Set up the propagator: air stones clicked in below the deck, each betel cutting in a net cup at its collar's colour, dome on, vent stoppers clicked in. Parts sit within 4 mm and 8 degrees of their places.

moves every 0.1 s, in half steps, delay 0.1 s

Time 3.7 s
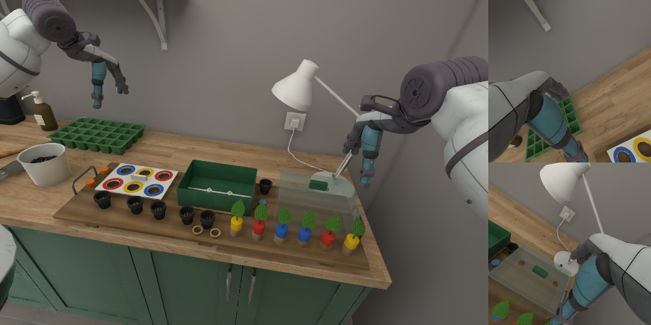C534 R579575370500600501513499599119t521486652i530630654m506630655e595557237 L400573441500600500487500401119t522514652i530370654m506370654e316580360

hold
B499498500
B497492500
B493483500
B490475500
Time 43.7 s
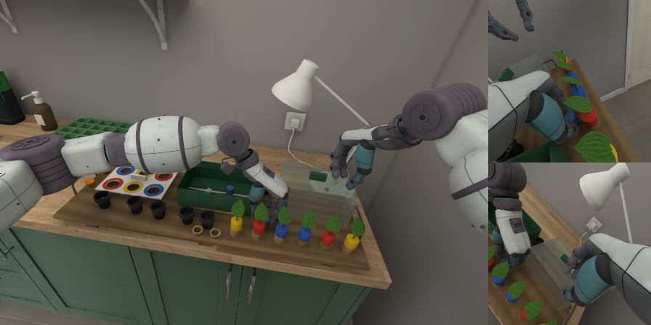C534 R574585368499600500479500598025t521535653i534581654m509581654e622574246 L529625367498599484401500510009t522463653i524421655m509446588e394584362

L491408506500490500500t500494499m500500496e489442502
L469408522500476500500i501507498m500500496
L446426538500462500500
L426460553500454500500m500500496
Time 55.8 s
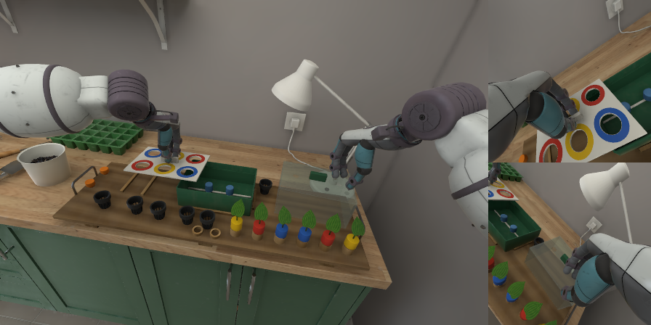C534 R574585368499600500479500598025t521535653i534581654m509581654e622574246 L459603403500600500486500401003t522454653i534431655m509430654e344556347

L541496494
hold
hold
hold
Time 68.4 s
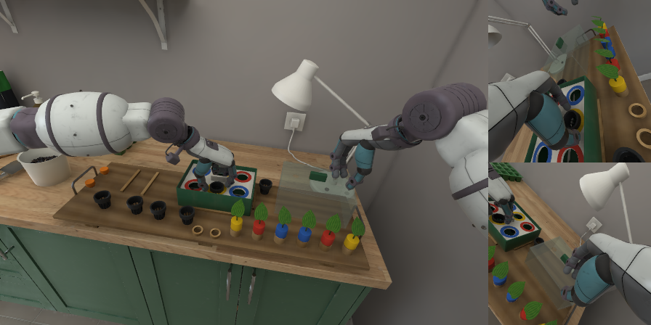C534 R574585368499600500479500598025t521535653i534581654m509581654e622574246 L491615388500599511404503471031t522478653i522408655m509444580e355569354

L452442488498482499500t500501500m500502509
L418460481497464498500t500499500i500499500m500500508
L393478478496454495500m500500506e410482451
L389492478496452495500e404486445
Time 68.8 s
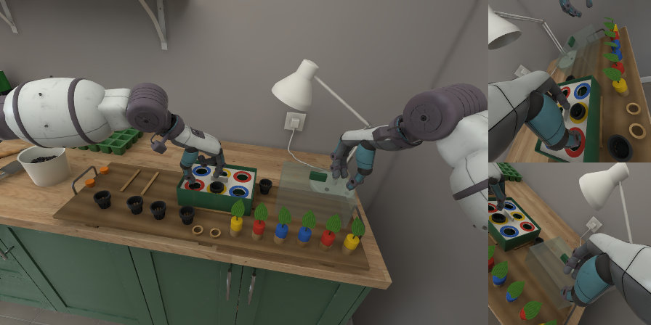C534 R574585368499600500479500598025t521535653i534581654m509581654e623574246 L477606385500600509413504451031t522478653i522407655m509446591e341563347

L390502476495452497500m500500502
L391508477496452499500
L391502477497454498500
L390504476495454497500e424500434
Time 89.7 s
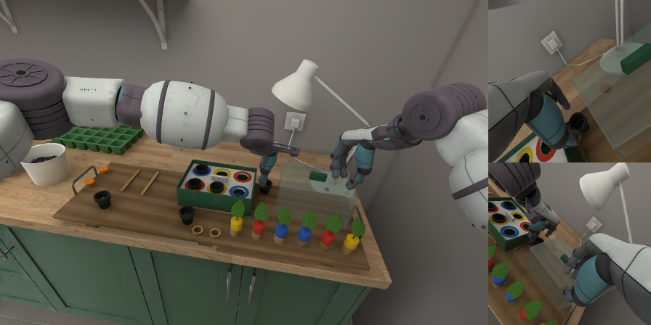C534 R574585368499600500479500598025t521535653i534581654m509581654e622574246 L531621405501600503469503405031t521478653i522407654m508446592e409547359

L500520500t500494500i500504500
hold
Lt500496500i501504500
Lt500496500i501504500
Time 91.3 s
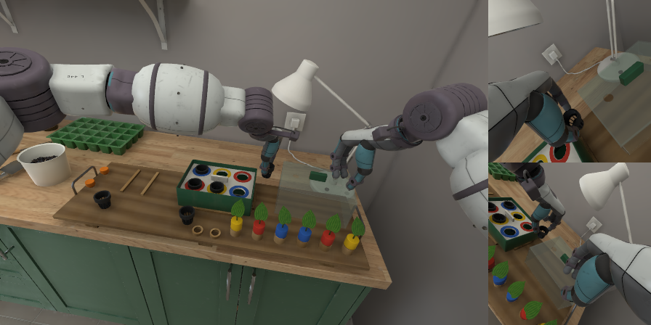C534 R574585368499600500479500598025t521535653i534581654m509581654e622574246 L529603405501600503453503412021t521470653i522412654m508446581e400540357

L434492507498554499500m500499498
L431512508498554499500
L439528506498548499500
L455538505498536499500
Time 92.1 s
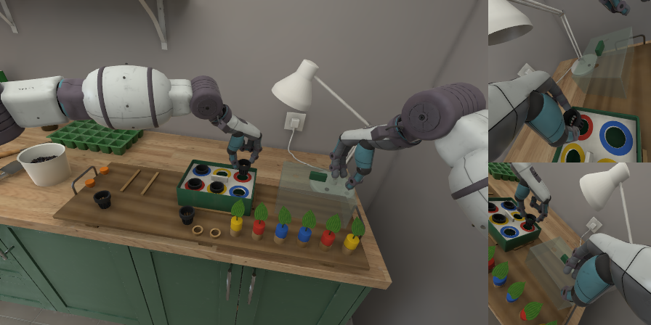C534 R574585368499600500479500598025t521535653i534581654m509581654e622574246 L512607407503600502415503447022t521470653i522412654m508445579e378553358

hold
L500520497505500503500e501492498
L501540496510500507500
L502546494513500509500
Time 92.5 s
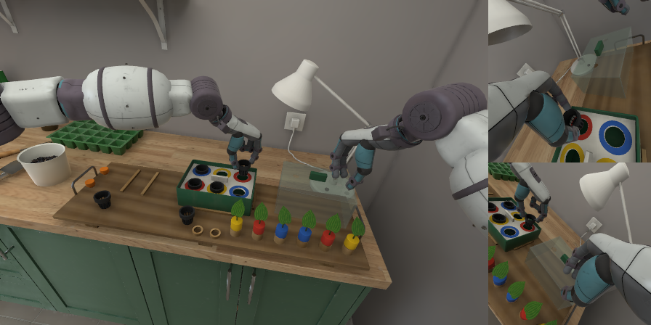C534 R574585368499600500479500598025t521535653i534581654m509581654e622574246 L511609406501600504415503447022t521470653i522412654m508445579e378553358

L502540497511500508500
L501528498
L500518500
L501506498
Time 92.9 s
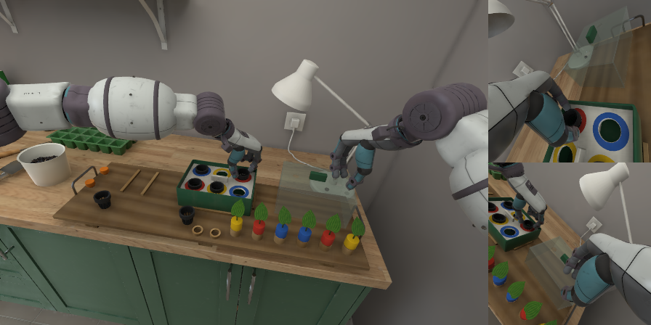C534 R574585368499600500479500598025t521535653i534581654m509581654e622574246 L511616406497599510415503447022t521470653i522412654m508445579e379554359

L503502495t500495499i500504499
Lt500499500i500502500
Lt501501500i500499500
L499502502501500498500
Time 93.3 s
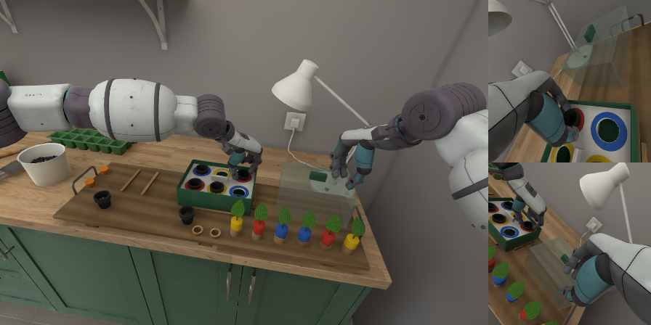C534 R574585368499600500479500598025t521535653i534581654m509581654e622574246 L512617405497599510415503447022t520471653i522411654m508445579e380554359

Lt501501500
Lt501502500i500499500
L500502500t501503500i500499500
Li500499500
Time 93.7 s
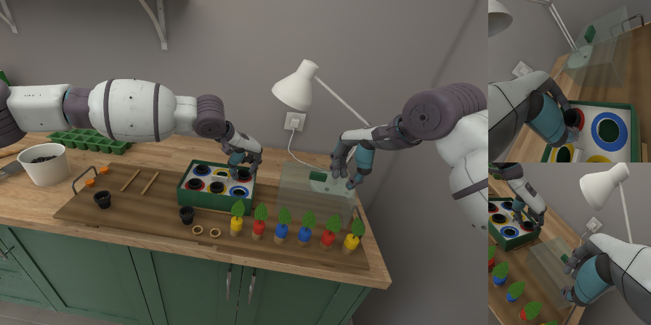C534 R574585368499600500479500598025t521535653i534581654m509581654e622574246 L512617405497599510415503447024t521471653i522409654m508445579e379554359

Lt501503501
hold
Lt501503501i500501500
Lt501503500i500502500
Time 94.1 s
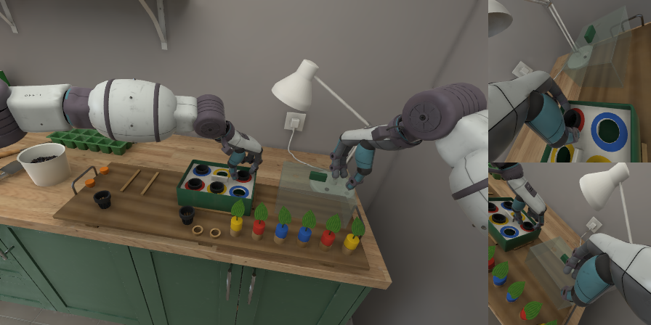C534 R574585368499600500479500598025t521535653i534581654m509581654e622574246 L512617405497599510415503447025t521473653i522409654m508445579e379554359

L499498502t501504500i500501500
L498478499t501505500i500499500
L495452497m500500501e493470493
L477434481t500502500i500498500m500501506
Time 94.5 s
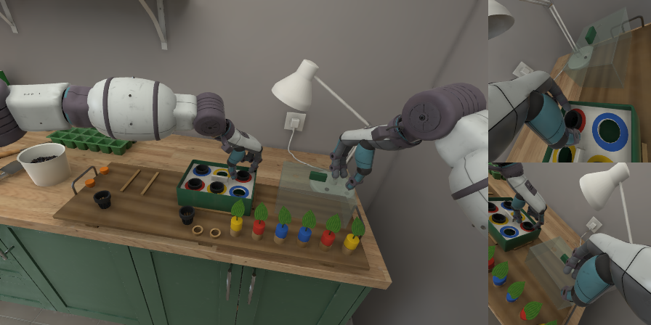C534 R574585368499600500479500598025t521535653i534581654m509581654e622574246 L511612405498599510415503447030t522477653i522409654m508445579e379551358

L455436463498498499500i499498500m500500507
L434458448495496497500t499500500m500500507
L423480443494494498500m500500507e418486474
L417496441494496498500i500499500m500501506e411490469
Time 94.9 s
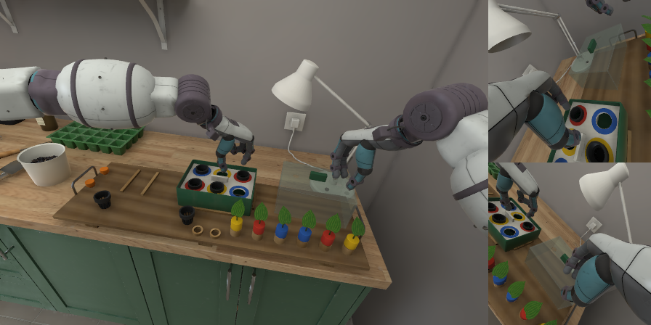C534 R574585368499600500479500598025t521535653i534581654m509581654e623574246 L500603396499600509417504445031t521478653i522407654m508445588e365547354

L417500437494496498500m500500503e411496467
L417504437492496497500m500500502e411502464
L417504437494496498500
L416504438494496498500
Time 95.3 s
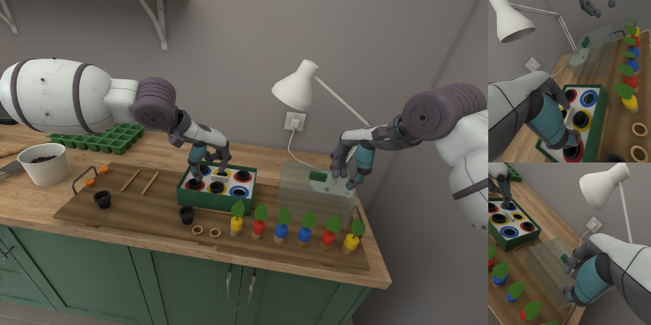C534 R574585368499600500479500598025t521535653i534581654m509581654e623574246 L483603383501600506418504443031t521478653i522406654m508446592e347546346

L419506438494496498500m500500501
L431504449494496498500
L446504459494496498500e447506465
L470502476
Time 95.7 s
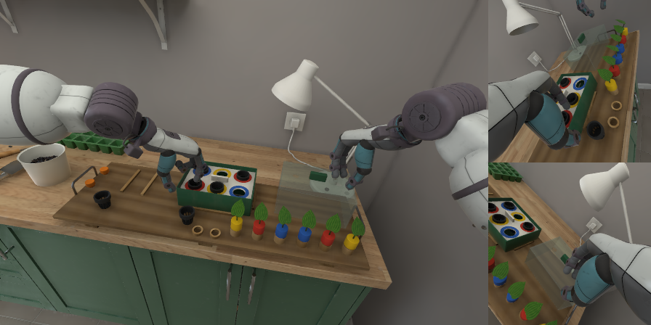C534 R574585368499600500479500598025t521535653i534581654m509581654e622574246 L468604372503600503420504440031t521478653i522406654m509446593e331549338

hold
hold
L502502501
hold
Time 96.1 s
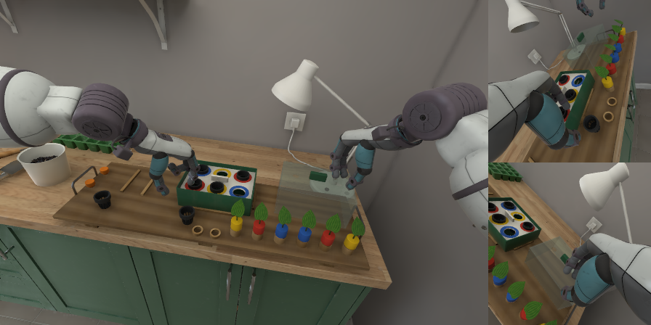C534 R574585368499600500479500598025t521535653i534581654m509581654e622574246 L467604371503600502420504440031t521478653i522406654m509446593e330549337

hold
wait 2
L500500500
hold
hold
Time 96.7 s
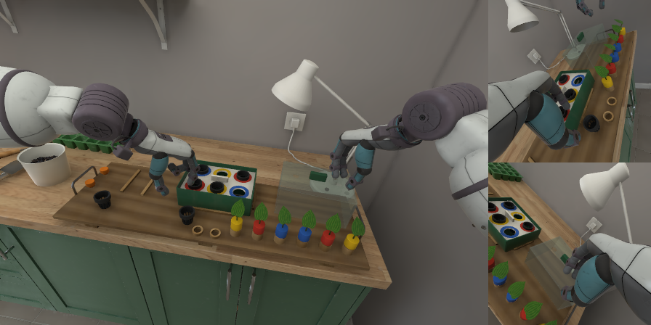C534 R574585368499600500479500598025t521535653i534581654m509581654e622574246 L467604371503600502420503440031t521478653i522406654m509446593e330549337

L505518496
L513538492
L519552491
L519554491e514518515
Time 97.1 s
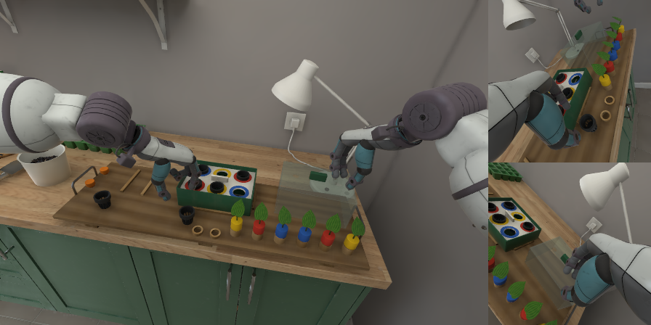C534 R574585368499600500479500598025t521535653i534581654m509581654e622574246 L469610370503600502420503440031t521478653i522406654m509446593e332552339

L517556490e512518514
L514554490e512522514
L509548494e507520510
L504538498t500498500i500501500e505516506
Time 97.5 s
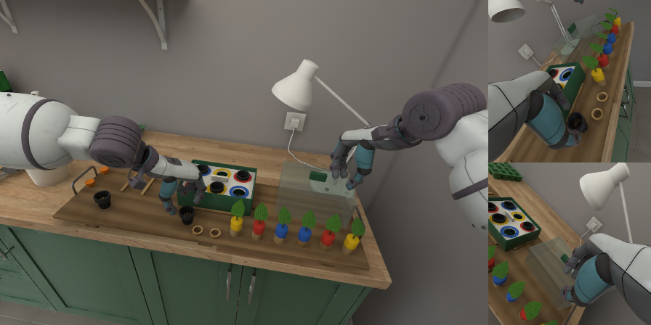C534 R574585368499600500479500598025t521535653i534581654m509581654e622574246 L472621368503600502420503440031t521478653i522406654m509446593e335556342

L500524500t500495500i500504500e500514503
L500510500t500495500
Lt500495500i500504500
L500502500t500496500i500504500
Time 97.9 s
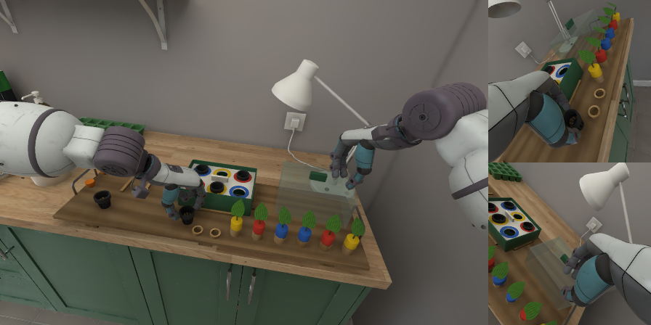C534 R574585368499600500479500598025t521535653i534581654m509581654e622574246 L472624368503600502420503440024t521472653i522410654m509446593e335557342

Lt500496500i500504500
Lt500499500i500501500
Lt500496499i500504499m500500498
Lt501494499i501506499m500501496
hold
L502500501t501493499i501506499m500500496
Lm500500496
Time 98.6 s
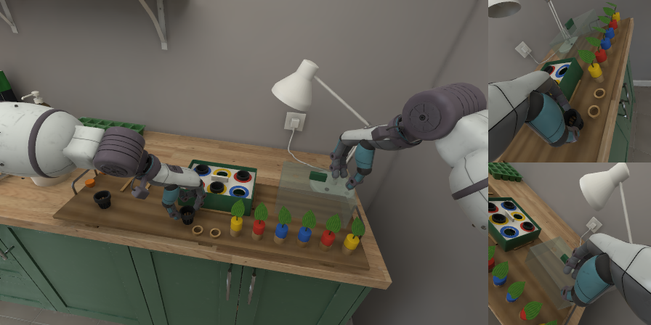C534 R574585368499600500479500598025t521535653i534581654m509581654e622574246 L472624368503600502420503440021t522471653i522412654m509447589e335558342

Lt500493499m500500496
Lm500500496
hold
Li501506499m500500496
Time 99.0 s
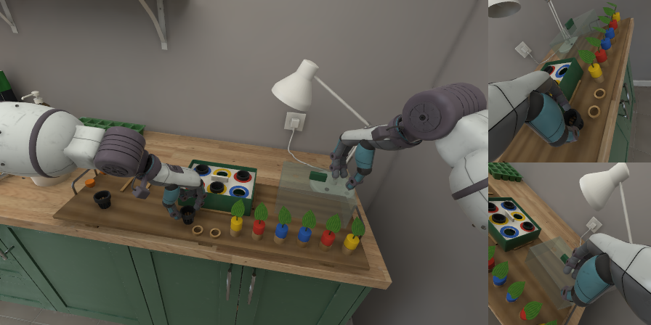C534 R574585368499600500479500598025t521535653i534581654m509581654e622574246 L473624368503600502420503440020t521470653i522412654m509446584e335558342

L500498500
L500484500
L500462500t501494499m500499498
L504438505500502500500
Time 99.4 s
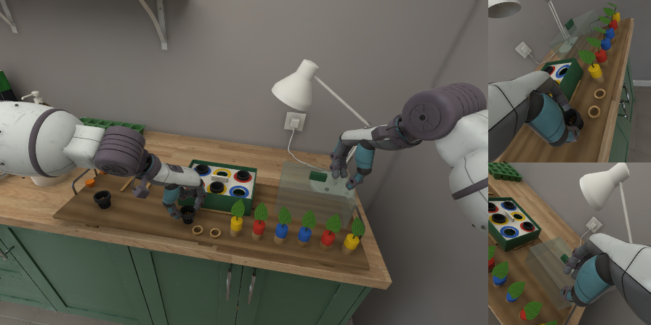C534 R574585368499600500479500598025t521535653i534581654m509581654e622574246 L472622368503600502420503440020t521470653i523412654m509446580e335556342

L508416513500504500500e506458495
L517410532500508500500i500506499m500499499e522454501
L529418552500512500500e536462511
L541442573499516502500e547480523
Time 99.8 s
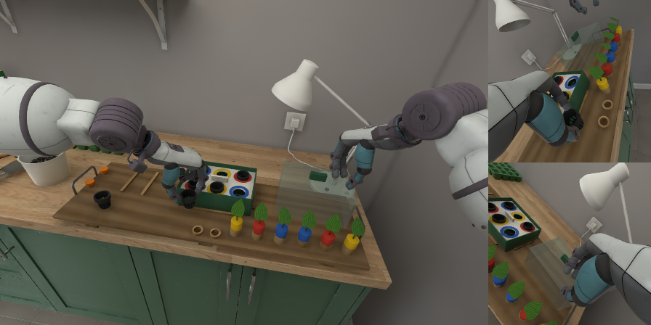C534 R574585368499600500479500598025t521535653i534581654m509581654e622574246 L475606372503600502418504443021t521470653i522412654m509445579e338548342

L548462588500516500500e557494530
L550480592500516500500e563506535
L549486593500516500500e567518537
L549494593501516498500e569522537
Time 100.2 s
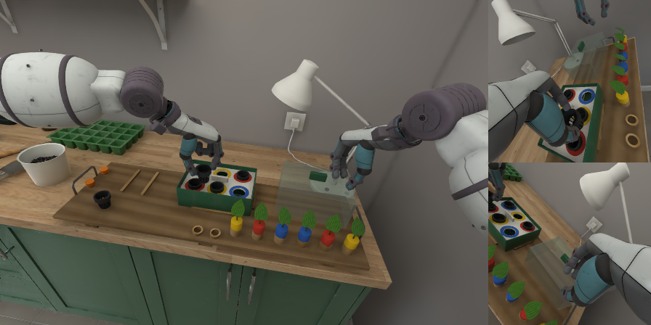C534 R574585368499600500479500598025t521535653i534581654m509581654e622574246 L485598390502600501412502453021t521470653i522412654m509445578e351548349

L549514591501516498500e571528535
L541532573501512498500
L525550544
L509548521503502500500
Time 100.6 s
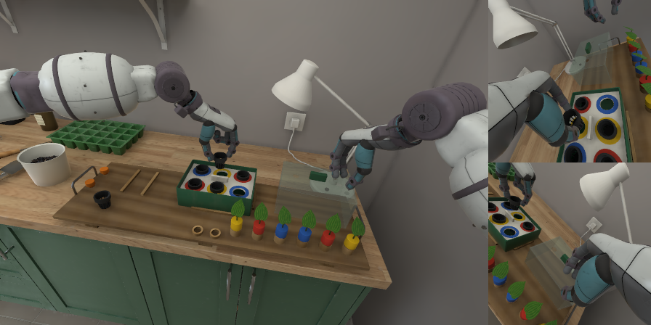C534 R574585368499600500479500598025t521535653i534581654m509581654e622574246 L494602407503600500408503462021t521470653i522412654m509445578e363555355

hold
hold
L500498497
hold
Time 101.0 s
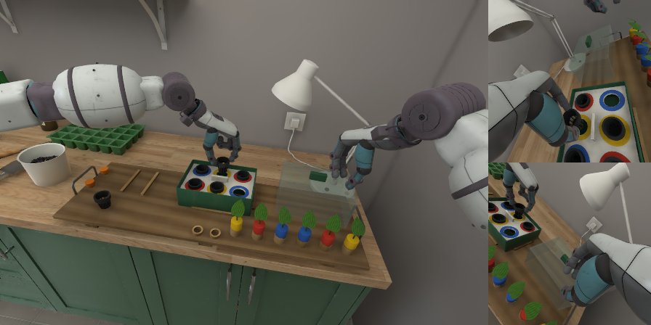C534 R574585368499600500479500598025t521535653i534581654m509581654e622574246 L494606408503600501407503463021t521470653i522412654m509445578e363557355

hold
L500520500506500502500
L500540500512500504500
L500548500514500505500e500500500
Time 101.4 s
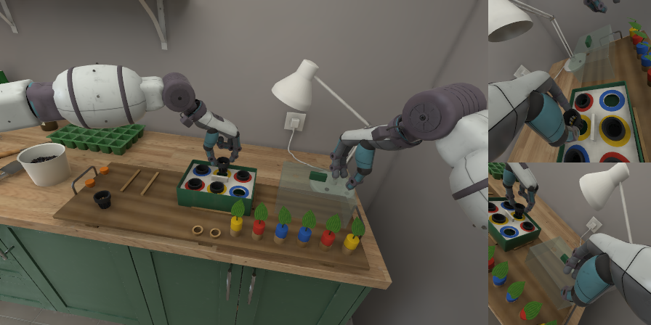C534 R574585368499600500479500598025t521535653i534581654m509581654e622574246 L494609408502600504407503463021t521470653i522412654m509445578e363558355

L501540498511500505500
L501526498508500503500
L501518498
L500508497502500501500
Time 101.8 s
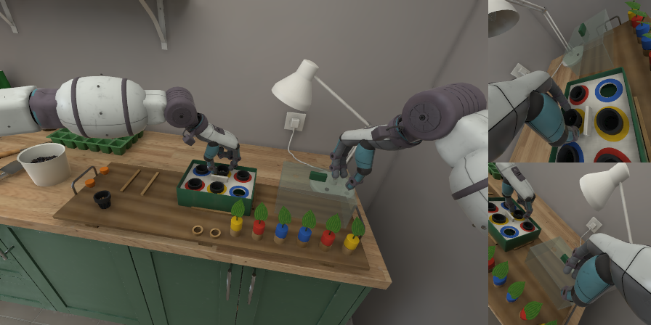C534 R574585368499600500479500598025t521535653i534581654m509581654e622574246 L495616408500599511407504463021t521470653i522412654m509445578e363558355

L501504496t501495499i500505500
Lt500499500i500502500
Lt501501500i500500499
Lt501501500i500500499
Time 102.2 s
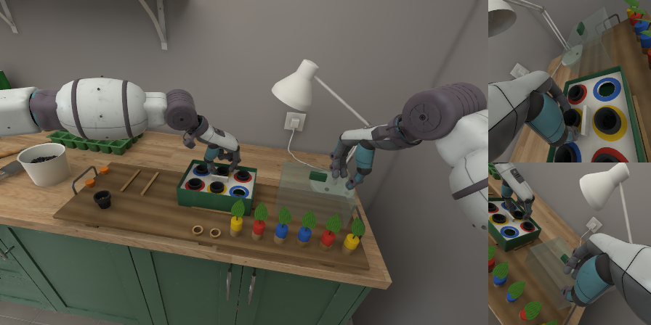C534 R574585368499600500479500598025t521535653i534581654m509581654e622574246 L495617408499599511407503463022t520470653i522411655m509445578e363558356

Lt501502500i500499500
hold
Lt501504500i499498500
Li500498500
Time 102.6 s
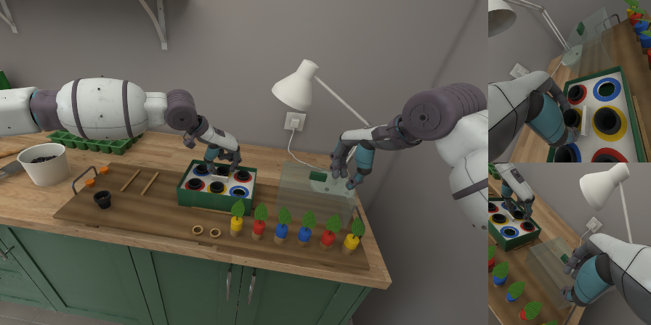C534 R574585368499600500479500598025t521535653i534581654m509581654e622574246 L495617408499599511407503463024t520471653i522410654m509445578e363558356

Lt502504501i500499500
Li500501500
Lt502503501i500502500
hold
